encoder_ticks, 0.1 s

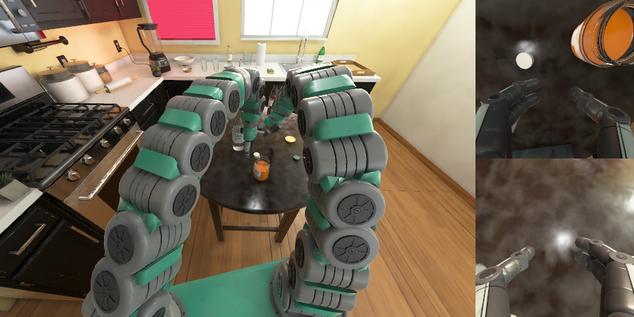R joints 20 10 -7 22 34 12 57, 750 -336 69, 51 2 -86, 0 -100 -3, 58, tips 0 -38 146, 12 37 147, -12 37 147. L joints -42 15 3 12 -5 29 11, 579 -183 82, 0 1 -100, -89 45 0, 43, tips 0 31 146, 12 -29 147, -12 -29 147. Camera 30 -16 590, 70 -14 -70, -20 -98 0
2281,2160,1966,2300,2438,2179,2692,58,0,-38,146,12,37,147,-12,37,147,1574,2213,2085,2188,1992,2379,2170,43,0,31,146,12,-29,147,-12,-29,147

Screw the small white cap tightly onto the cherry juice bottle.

2288,2183,2007,2277,2422,2175,2629,65,0,-42,146,12,41,147,-12,41,147,1566,2249,2083,2141,2007,2404,2166,43,0,31,145,12,-30,146,-12,-30,146
